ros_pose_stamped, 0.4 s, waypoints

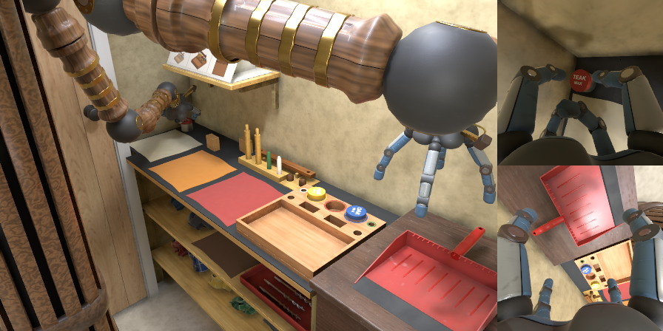R 597 -493 1075, 0 0 -100, -35 94 0, 195, tips 0 -110 179, 109 0 179, 0 109 179, -109 0 179. L 699 750 879, 51 56 -66, 74 -67 0, 73, tips 0 45 179, 50 0 179, 0 -47 179, 26 0 114. Base. Camera -171 -857 1531, 54 71 -46, 78 -63 -5
right_pose: {position: {x: 0.5969, y: -0.4928, z: 1.0748}, orientation: {x: 0.178, y: -0.984, z: -0.002, w: 0.001}}
right_gripper: {position: 0.1954}
right_thumb: {thumb_x: 0.0000, thumb_y: -0.1096, thumb_z: 0.1789}
right_index: {index_x: 0.1094, index_y: 0.0000, index_z: 0.1790}
right_middle: {middle_x: 0.0000, middle_y: 0.1094, middle_z: 0.1790}
right_ring: {ring_x: -0.1094, ring_y: 0.0000, ring_z: 0.1790}
left_pose: {position: {x: 0.6988, y: 0.7496, z: 0.8791}, orientation: {x: -0.833, y: -0.367, z: -0.379, w: 0.167}}
left_gripper: {position: 0.0728}
left_thumb: {thumb_x: 0.0000, thumb_y: 0.0452, thumb_z: 0.1791}
left_index: {index_x: 0.0496, index_y: 0.0000, index_z: 0.1789}
left_middle: {middle_x: 0.0002, middle_y: -0.0472, middle_z: 0.1790}
left_ring: {ring_x: 0.0260, ring_y: 0.0000, ring_z: 0.1137}
base: {forward: 0.0000, left: 0.0000, turn_left: 0.000}

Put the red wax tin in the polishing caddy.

right_pose: {position: {x: 0.5972, y: -0.4923, z: 1.0748}, orientation: {x: 0.178, y: -0.984, z: -0.002, w: 0.001}}
left_pose: {position: {x: 0.7226, y: 0.7751, z: 0.8484}, orientation: {x: -0.833, y: -0.367, z: -0.379, w: 0.167}}
left_gripper: {position: 0.0724}
left_thumb: {thumb_x: 0.0000, thumb_y: 0.0451, thumb_z: 0.1787}
left_middle: {middle_x: 0.0002, middle_y: -0.0471, middle_z: 0.1794}
left_ring: {ring_x: 0.0261, ring_y: 0.0000, ring_z: 0.1137}
base: {forward: 0.0000, left: 0.0001, turn_left: 0.000}
